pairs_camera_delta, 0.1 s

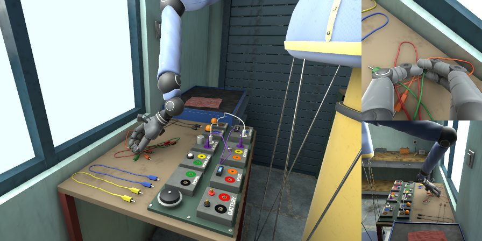R -206 114 923, -69 64 34, -13 -58 81, 0, tips 0 -8 158, 15 0 157, -15 20 161. Base. Camera 453, 1 -93 -36

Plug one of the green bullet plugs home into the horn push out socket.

position x=-1 y=-8 z=-3 rotation rx=+0.0 ry=-0.1 rz=+0.1 thumb thumb_x=+0 thumb_y=+19 thumb_z=-14 index index_x=+0 index_y=-11 index_z=-9 middle middle_x=+0 middle_y=-21 middle_z=-12
